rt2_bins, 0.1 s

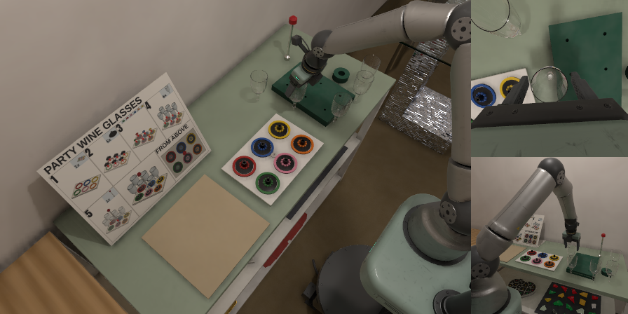R 603 -178 111, 27 -4 -96, -14 -99 0, 76. Camera 232 568 976, 35 -40 -85, -76 -65 -1

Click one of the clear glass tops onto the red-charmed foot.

0 128 128 127 128 128 128 78
